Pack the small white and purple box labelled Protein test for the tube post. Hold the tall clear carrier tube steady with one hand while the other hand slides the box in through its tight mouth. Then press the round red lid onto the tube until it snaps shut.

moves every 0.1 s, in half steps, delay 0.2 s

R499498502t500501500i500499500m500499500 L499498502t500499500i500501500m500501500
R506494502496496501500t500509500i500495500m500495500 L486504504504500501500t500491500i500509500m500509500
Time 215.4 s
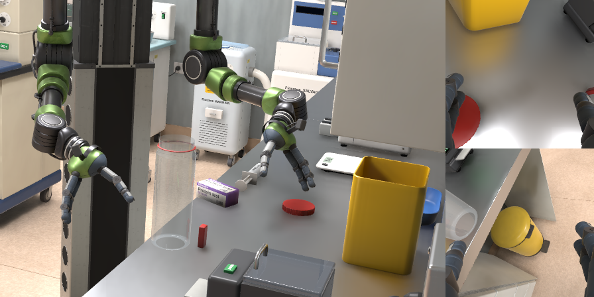C517 R441656641535564432407533484126t500425646i512574647m488574647e390595756 L549642675517568429419468450126t500575645i512426647m488426647e494598784

R515488500489488501500t500505500 L469510507510502503500t500488500i500512500m500512500
R529478500480476504500t500504500i500496500m500496500 L438520513520502504500t500489500i500511500m500511500
R544468501471466506500t500503500i500496500m500496500 L410530521529502507500t500489500i500511500m500511500
R558458501462456507500i500496500m500496500 L386534533540500506500t500489500i500511500m500511500
R569452500456448508500t500504501i500498501m500498501 L371536547546496506500t500489500i500511500m500511500
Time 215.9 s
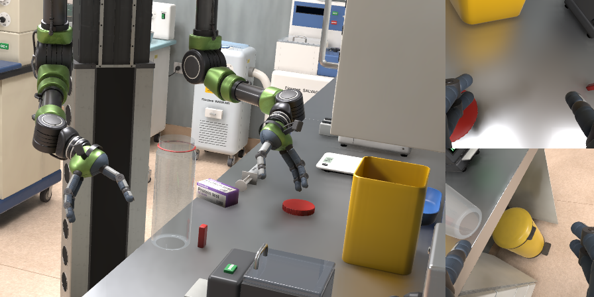C517 R443655641537562431408531478120t500431646i512568647m488568647e390596755 L546643676516571432419469449109t500564646i512438647m488438647e492598785

R573448499452444508500t500515502i500489502m500489502 L365528562547494504500t500489500i500510500m500510500
R576446498452442508500t500505501i500496501m500496501 L366520572546488501500t500496500i500503500m500503500
R575450493456448508500t500512501i500490501m500490501 L373506581540486497500t500484499i500512500m500512500
R572458488462456507500t500492498i500505498m500505498 L382494586535482496500t500497500i500502500m500502500
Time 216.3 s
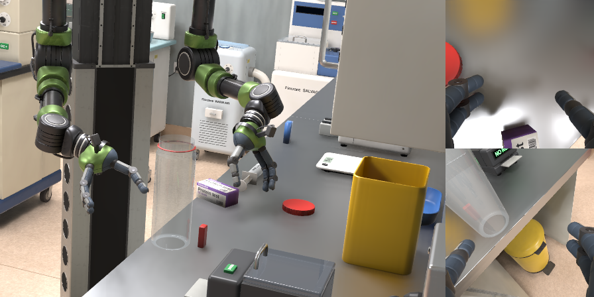C517 R453648641552548430415520450108t500438647i512563648m488563648e391596751 L527649682514585450421479442083t500550646i512451647m488451647e488597793

R563470484474468505500 L396482588527480493500t500485498i500513499m500513499
R551480478482480503500 L408472585521478494500t500505500i500497500m500497500
R535488481 L426474572512478493500t500506500
R520494489 L446482555507482496500i500494500m500494500
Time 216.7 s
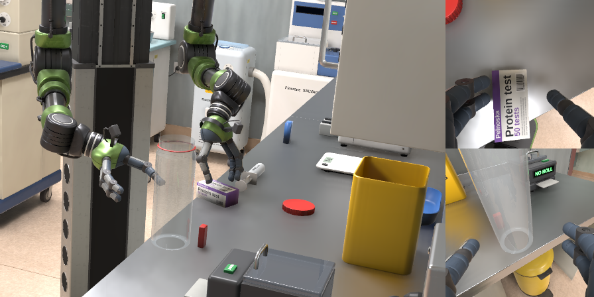C517 R465641639568536436430503428106t500439647i512561647m488561647e392598742 L508650695519593470426494433065t500540646i512458647m488458647e487595806

L469500534503486497500
R502498501500498500500 L486514519
L496520507
R500500500
